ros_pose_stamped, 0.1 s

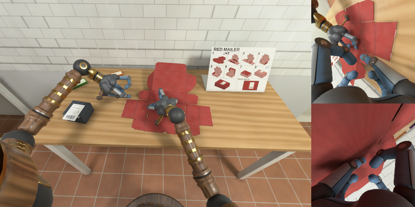R 739 91 19, 75 38 -54, 48 26 84, 15, tips 0 0 179, 35 0 132, 0 34 132, -34 0 132. L 671 278 113, 8 -73 -68, -64 48 -60, 15, tips 0 0 179, 34 0 132, 0 -34 132, -35 0 132. Base. Camera 112 16 728, 64 11 -76, 17 -99 0
right_pose: {position: {x: 0.7387, y: 0.0914, z: 0.0188}, orientation: {x: 0.455, y: 0.751, z: 0.405, w: 0.254}}
right_gripper: {position: 0.0153}
right_thumb: {thumb_x: 0.0000, thumb_y: -0.0004, thumb_z: 0.1786}
right_index: {index_x: 0.0345, index_y: -0.0001, index_z: 0.1323}
right_middle: {middle_x: 0.0002, middle_y: 0.0344, middle_z: 0.1320}
right_ring: {ring_x: -0.0342, ring_y: 0.0001, ring_z: 0.1322}
left_pose: {position: {x: 0.6709, y: 0.2784, z: 0.1125}, orientation: {x: 0.331, y: -0.854, z: 0.388, w: 0.101}}
left_gripper: {position: 0.0147}
left_thumb: {thumb_x: 0.0000, thumb_y: 0.0000, thumb_z: 0.1786}
left_index: {index_x: 0.0344, index_y: -0.0005, index_z: 0.1317}
left_middle: {middle_x: 0.0004, middle_y: -0.0344, middle_z: 0.1316}
left_ring: {ring_x: -0.0345, ring_y: -0.0003, ring_z: 0.1322}
base: {forward: 0.0000, left: 0.0000, turn_left: 0.000}

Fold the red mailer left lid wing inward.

right_pose: {position: {x: 0.7458, y: 0.0985, z: 0.0167}, orientation: {x: 0.454, y: 0.751, z: 0.407, w: 0.254}}
right_gripper: {position: 0.0188}
right_thumb: {thumb_x: 0.0000, thumb_y: -0.0034, thumb_z: 0.1805}
right_index: {index_x: 0.0346, index_y: 0.0000, index_z: 0.1322}
right_middle: {middle_x: 0.0001, middle_y: 0.0339, middle_z: 0.1322}
right_ring: {ring_x: -0.0343, ring_y: 0.0000, ring_z: 0.1323}
left_pose: {position: {x: 0.6773, y: 0.2844, z: 0.1123}, orientation: {x: 0.332, y: -0.854, z: 0.388, w: 0.099}}
left_gripper: {position: 0.0149}
left_thumb: {thumb_x: 0.0000, thumb_y: -0.0002, thumb_z: 0.1785}
left_index: {index_x: 0.0348, index_y: -0.0005, index_z: 0.1320}
left_middle: {middle_x: 0.0004, middle_y: -0.0345, middle_z: 0.1316}
left_ring: {ring_x: -0.0344, ring_y: -0.0003, ring_z: 0.1320}
